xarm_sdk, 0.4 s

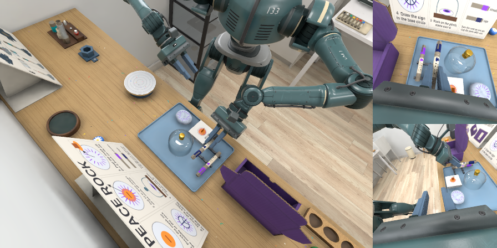R 391 -112 167, 20 84 -50, 97 -23 -1, 32. L 565 58 75, 65 -26 -71, -38 -92 -1, 12. Base. Camera 925 64 743, -50 -14 -86, -43 90 10
right.set_servo_cartesian([390.6, -112.5, 167.1, -179.4, -59.8, 76.2])
right.set_gripper_position(246)
left.set_servo_cartesian([564.9, 58.4, 74.9, -179.1, -44.7, -23.1])
left.set_gripper_position(96)
base.move(0.0, 0.0, 0.0)

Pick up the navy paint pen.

right.set_servo_cartesian([390.4, -112.3, 166.9, -179.5, -59.8, 76.2])
left.set_servo_cartesian([500.2, 69.2, 100.1, -178.8, -40.7, -52.8])
left.set_gripper_position(3)
base.move(0.1, 0.0, 0.0)
